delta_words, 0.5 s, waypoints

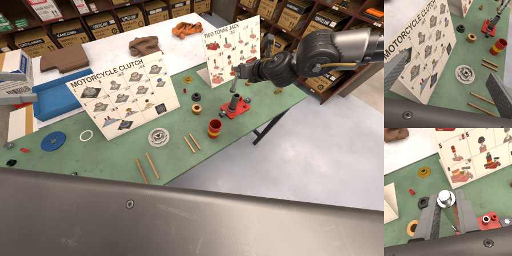R 196 385 510, -26 56 79, 95 0 31, 21. L -449 279 293, 62 53 58, 71 -5 -70, 110. Base. Camera 671, 0 86 51, 100 0 0

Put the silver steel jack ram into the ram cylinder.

R right 28 down 14 cw 9 close 20 L left 1 B500500500
